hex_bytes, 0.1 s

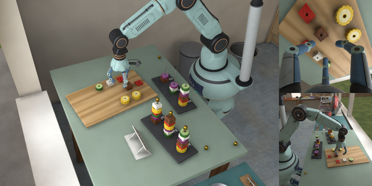R -75 980 1132, 2 100 1, -57 2 -82, 62, tips 0 -39 147, 34 19 147, -33 20 147. Base. Camera 1054, 1 69 73, 100 -2 0

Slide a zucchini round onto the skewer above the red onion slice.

6FC8A68298008008008F7800800800800800800800800800800800800
